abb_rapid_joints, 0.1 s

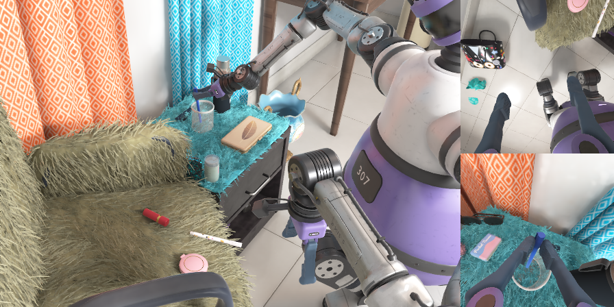R joints 47 86 -94 85 -15 -28 -52, 444 -714 152, 69 -48 -54, -57 -82 0, 11. L joints 78 45 -74 125 87 -101 78, 376 177 329, 0 0 -100, 0 -100 0, 100. Torso joints 37. Camera 649 748 1054, -17 -77 -62, -98 19 4
T_ROB_R: MoveAbsJ [47.1,86.3,-93.6,85.1,-15.1,-28.4,-51.7], vmax, fine, tool0;
T_ROB_R: g_MoveTo 10.6;
T_ROB_L: MoveAbsJ [77.7,45.3,-74.0,124.9,87.0,-100.8,78.2], vmax, fine, tool0;
T_ROB_L: g_MoveTo 100.0;
Set_torso [37.2];

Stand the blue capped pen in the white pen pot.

T_ROB_R: MoveAbsJ [45.7,84.3,-93.9,82.9,-17.7,-28.7,-48.4], vmax, fine, tool0;
T_ROB_R: g_MoveTo 0.3;
